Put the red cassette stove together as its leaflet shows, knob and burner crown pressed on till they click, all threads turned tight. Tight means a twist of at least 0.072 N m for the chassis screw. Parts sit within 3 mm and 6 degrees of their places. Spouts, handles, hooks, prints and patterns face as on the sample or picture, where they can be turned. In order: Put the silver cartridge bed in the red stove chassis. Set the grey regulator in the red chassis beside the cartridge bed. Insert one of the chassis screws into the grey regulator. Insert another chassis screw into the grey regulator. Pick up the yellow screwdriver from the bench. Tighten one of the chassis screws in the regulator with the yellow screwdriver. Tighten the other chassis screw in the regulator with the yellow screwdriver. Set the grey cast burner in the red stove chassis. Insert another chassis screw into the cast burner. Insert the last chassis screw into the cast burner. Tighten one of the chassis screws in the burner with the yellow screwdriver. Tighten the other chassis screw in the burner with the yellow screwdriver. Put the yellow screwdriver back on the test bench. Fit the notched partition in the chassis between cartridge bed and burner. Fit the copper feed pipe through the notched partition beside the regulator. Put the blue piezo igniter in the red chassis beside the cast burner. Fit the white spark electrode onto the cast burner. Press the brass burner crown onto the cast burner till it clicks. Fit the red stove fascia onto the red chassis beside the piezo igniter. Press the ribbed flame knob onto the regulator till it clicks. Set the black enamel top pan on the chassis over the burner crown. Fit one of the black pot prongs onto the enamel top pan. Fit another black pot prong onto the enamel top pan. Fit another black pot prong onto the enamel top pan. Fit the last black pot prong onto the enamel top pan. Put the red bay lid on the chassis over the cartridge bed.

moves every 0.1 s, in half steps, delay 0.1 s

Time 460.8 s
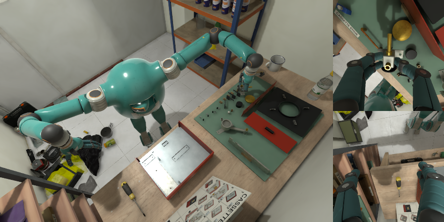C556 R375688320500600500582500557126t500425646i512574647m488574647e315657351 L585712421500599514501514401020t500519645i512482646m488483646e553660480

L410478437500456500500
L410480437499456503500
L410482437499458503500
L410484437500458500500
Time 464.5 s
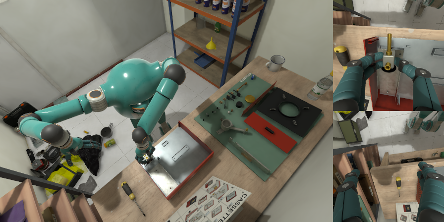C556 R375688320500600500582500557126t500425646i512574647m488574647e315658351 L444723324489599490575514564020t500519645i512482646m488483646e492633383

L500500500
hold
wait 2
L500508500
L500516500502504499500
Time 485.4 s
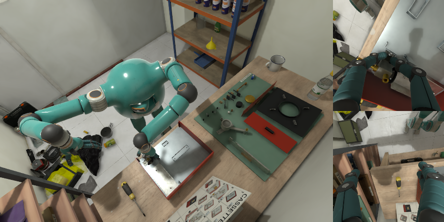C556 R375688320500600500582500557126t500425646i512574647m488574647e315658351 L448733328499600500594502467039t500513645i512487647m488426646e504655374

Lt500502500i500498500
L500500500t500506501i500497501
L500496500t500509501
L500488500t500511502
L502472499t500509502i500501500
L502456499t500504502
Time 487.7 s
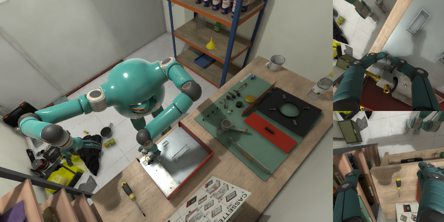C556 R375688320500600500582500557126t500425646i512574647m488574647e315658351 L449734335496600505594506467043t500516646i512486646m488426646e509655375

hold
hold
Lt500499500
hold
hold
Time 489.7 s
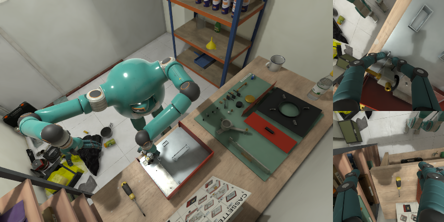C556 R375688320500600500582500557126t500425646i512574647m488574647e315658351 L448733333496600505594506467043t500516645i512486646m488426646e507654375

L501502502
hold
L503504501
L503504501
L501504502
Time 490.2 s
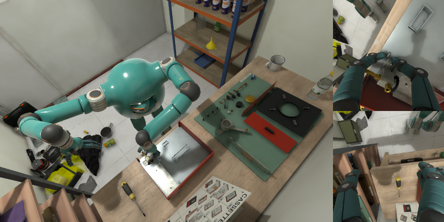C556 R375688320500600500582500557126t500425646i512574647m488574647e315658351 L448734334496600505594506467043t500516645i512486646m488426646e508654375

hold
L497500499
hold
L497496499
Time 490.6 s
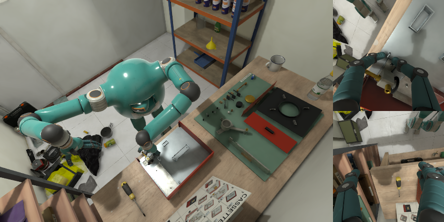C556 R375688320500600500582500557126t500425646i512574647m488574647e315658351 L448734334496600505594506467043t500516645i512486646m488426646e507654375

L497496499
L497496497
hold
L499498498
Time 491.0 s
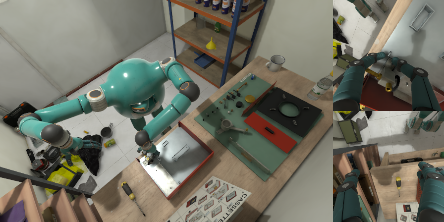C556 R375688320500600500582500557126t500425646i512574647m488574647e315658351 L448733333496600505594506467043t500516645i512486646m488426646e507654375

hold
hold
hold
hold
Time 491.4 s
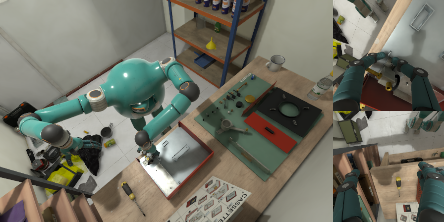C556 R375688320500600500582500557126t500425646i512574647m488574647e315658351 L448733333496600505594506467043t500516645i512486646m488426646e507654375

hold
L499498498
hold
L497498499
hold
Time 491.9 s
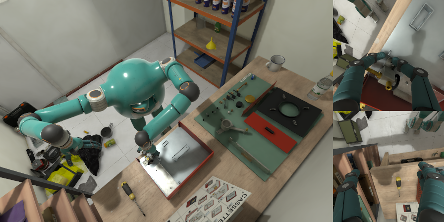C556 R375688320500600500582500557126t500425646i512574647m488574647e315658351 L448733333496600505594506467043t500516646i512486646m488426646e506654375

L497500497
Lt500499499
Lt500498499
Lt500497498
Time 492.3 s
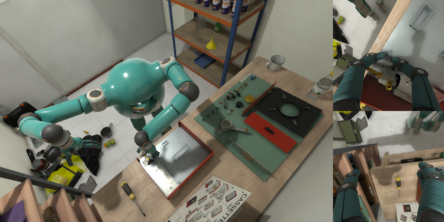C556 R376688320500600500582500557126t500425646i512574647m488574647e315658351 L447733333496600505594506467044t500517646i512486646m488426646e506654374

Lt500496498
Lt500495499
hold
Lt500494499
Lt500495499
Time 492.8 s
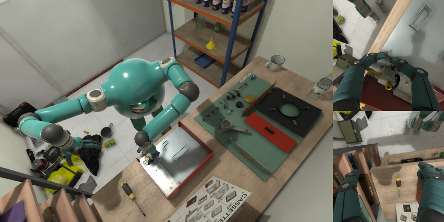C556 R376688320500600500582500557126t500425646i512574647m488574647e315658351 L448733333496600505594505467043t500515646i512486646m488426646e506654374

Lt500495499
L497498499
hold
L497498499t500497498
hold
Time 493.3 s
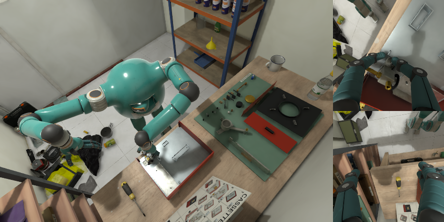C556 R376688320500600500582500557126t500425646i512574647m488574647e315658351 L448733333496600505594505467042t500515646i512486646m488426646e506654375

Lt500498497
L497498499t500501499
Lt500503501
L500500500
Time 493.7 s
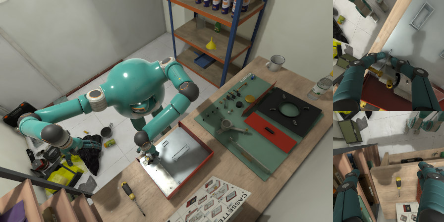C556 R375688320500600500582500557126t500425646i512574647m488574647e315658351 L447732333496600505594506467041t500513644i512486646m488426646e506654375

hold
Lt500501501
hold
hold
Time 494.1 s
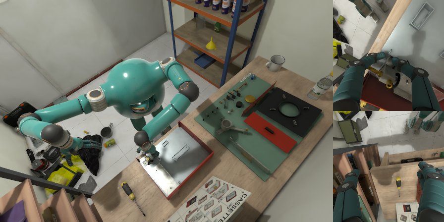C556 R375688320500600500582500557126t500425646i512574647m488574647e315658351 L447732333496600505594506467043t500516645i512486646m488426646e506654375

L503500501
L503500503
L506500504
L506500506
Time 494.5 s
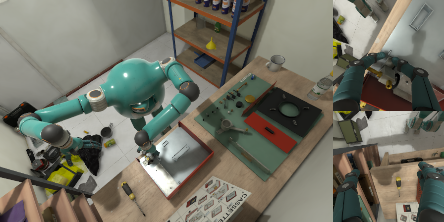C556 R375688320500600500582500557126t500425646i512574647m488574647e315658351 L448732333496600505594506467043t500516646i512486646m488426646e507654375

L506500506
L506500506
L504500505
L503498503
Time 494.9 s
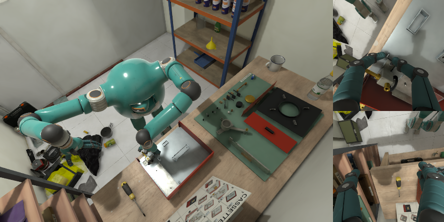C556 R375688320500600500582500557126t500425646i512574647m488574647e315658351 L449732335496600505594506467043t500516646i512486646m488426646e508653376

L503498501
hold
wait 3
L500488500
L499476498
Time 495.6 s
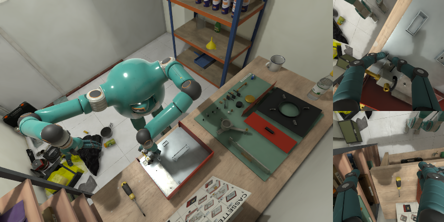C556 R375688320500600500582500557126t500425646i512574647m488574647e315658351 L449732335496600505594506467043t500516646i512486646m488426646e509653376

L498466494
L497462490
L494462487
L491468484
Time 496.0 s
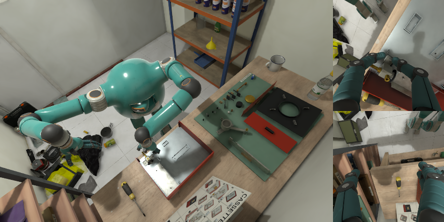C556 R375688320500600500582500557126t500425646i512574647m488574647e315658351 L449724333496600505594506467043t500516646i512486646m488426646e508650377

L486478477
L484486470
L483492468
L484494471
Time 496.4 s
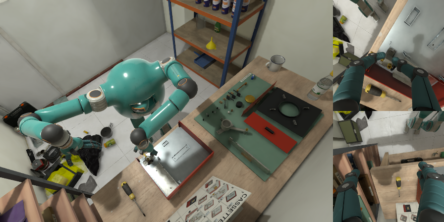C556 R375688320500600500582500557126t500425646i512574647m488574647e315658351 L446720329496600505594506467043t500516646i512486646m488426646e503650375

L491498484
hold
hold
hold
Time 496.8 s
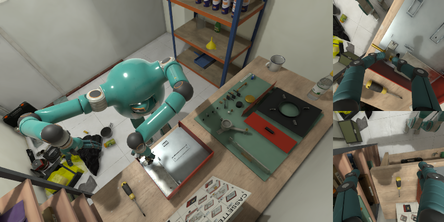C556 R375688320500600500582500557126t500425646i512574647m488574647e315658351 L444719325496600505594506467043t500516646i512486646m488426646e500651374

hold
L506502511
L514506523
L518508530499500503500
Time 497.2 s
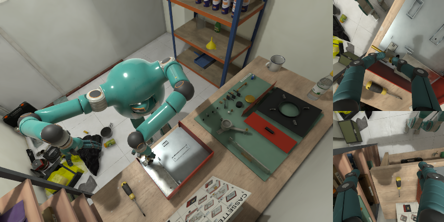C556 R375688320500600500582500557126t500425646i512574647m488574647e315658351 L445720326496600505594506467043t500516646i512486646m488426646e501651374

L519512532
L516522529
L509532520
L504538513
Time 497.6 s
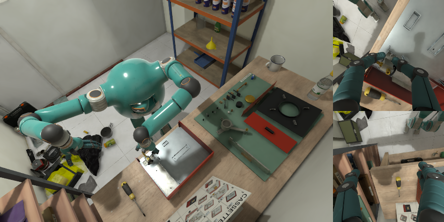C556 R375688320500600500582500557126t500425646i512574647m488574647e315658351 L449724333495600504594506467043t500516646i512486646m488426646e508650377

L503540510
L502536506
L500532500
L499522498
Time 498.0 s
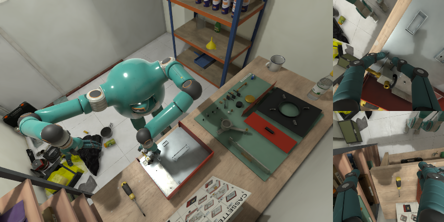C556 R375688320500600500582500557126t500425646i512574647m488574647e315658351 L449732334495600504594506467043t500516646i512486646m488426646e509653376

L499512498
L500504500
hold
hold
Lt500499500
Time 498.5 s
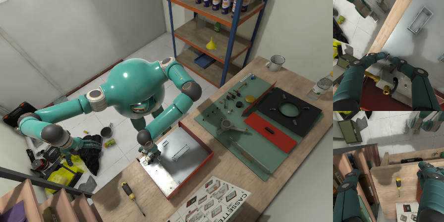C556 R375688320500600500582500557126t500425646i512574647m488574647e315658351 L449734334495600504594506467042t500515645i512486646m488426646e509655375

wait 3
L497498499t500501500
L497498497
L495498497
L495498497
hold
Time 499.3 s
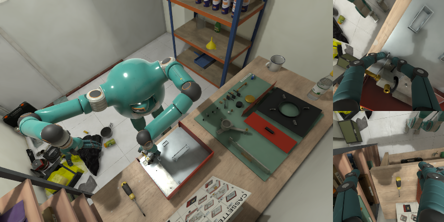C556 R375688320500600500582500557126t500425646i512574647m488574647e315658351 L448734334495600504594506467043t500516646i512486646m488426646e508655375

L497496499
L497496499
L497496499
L499498498
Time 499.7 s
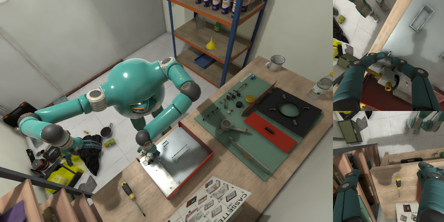C556 R375688320500600500582500557126t500425646i512574647m488574647e315658351 L448733333495600504594506467043t500516646i512486646m488426646e508654375

L499498498
hold
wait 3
L499500498
L497498499
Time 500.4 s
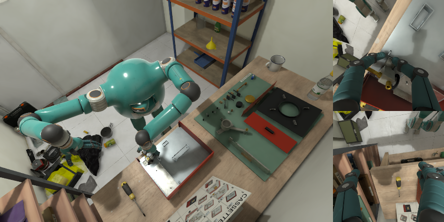C556 R375688320500600500582500557126t500425646i512574647m488574647e315658351 L448733333495600504594506467043t500516646i512486646m488426646e508654375

L497498499
L497498497
L497500497
L497502499
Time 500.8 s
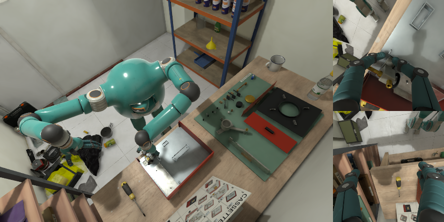C556 R375688320500600500582500557126t500425646i512574647m488574647e315658351 L447732333495600504594506467043t500516646i512486646m488426646e507654375

hold
Lt500499500
hold
hold
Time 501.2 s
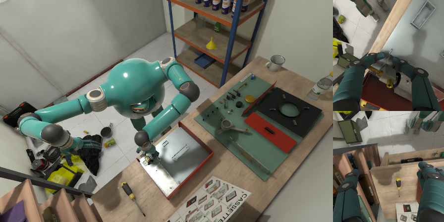C556 R375688320500600500582500557126t500425646i512574647m488574647e315658351 L447732332495600504594506467043t500516646i512486646m488426646e507655374

Lt500499500
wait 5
Lt500500499
hold
Lt500501499
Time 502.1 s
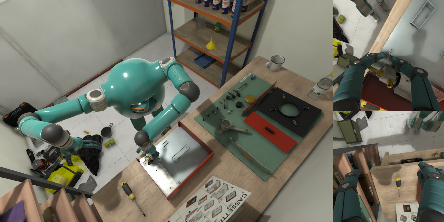C556 R375688320500600500582500557126t500425646i512574647m488574647e315658351 L447732332495600504594506467043t500515645i512486646m488426646e507655374

Lt500501500
Lt500501501
Lt500500501
L497500499t500499501
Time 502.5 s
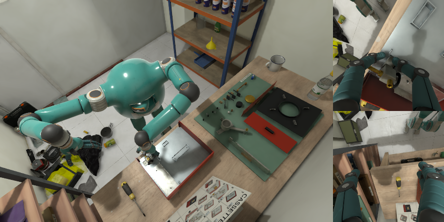C556 R375688320500600500582500557126t500425646i512574647m488574647e315658351 L447732332495600504594506467044t500517645i512486646m488426646e507655374

L497498497t500498501
L497498497
L497498497t500498500
Lt500497499
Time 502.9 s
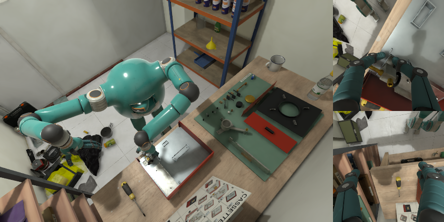C556 R375688320500600500582500557126t500425646i512574647m488574647e315658351 L447732332495600504594506467043t500516646i512486646m488426646e506655374

L497500497t500497498
L494500496t500497497
Lt500498497
L495502497t500501498
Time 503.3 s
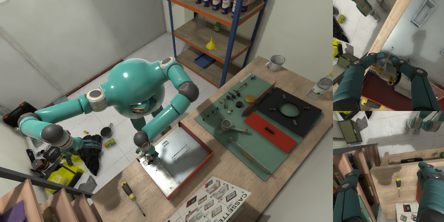C556 R375688320500600500582500557126t500425646i512574647m488574647e315658351 L446731331495600504594506467041t500514645i512486646m488426646e506655374

Lt500503500
Lt500506503
Lt500507505
Lt500507506
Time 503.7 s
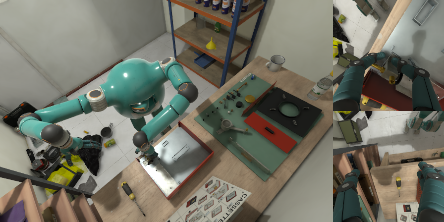C556 R375688320500600500582500557126t500425646i512574647m488574647e315658351 L445732331495600504594506467042t500515644i512486646m488426646e505655374

Lt500503505
Lt500497502
Lt500492497
Lt500488492
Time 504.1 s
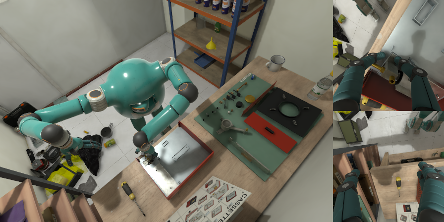C556 R375688320500600500582500557126t500425646i512574647m488574647e315658351 L445731331495600504594506467047t500520650i512486646m488426646e505655374

Lt500490490
Lt500493490
Lt500499495
Lt500505503
